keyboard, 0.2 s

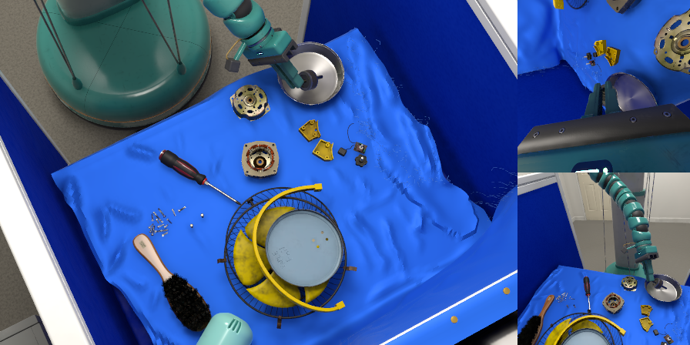R 112 1532 628, 60 64 -48, -62 75 23, 7. Camera 1638, 2 96 27, 100 -2 0

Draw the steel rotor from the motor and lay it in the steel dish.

> d9 f6 w18 i4 e3 l5 x7
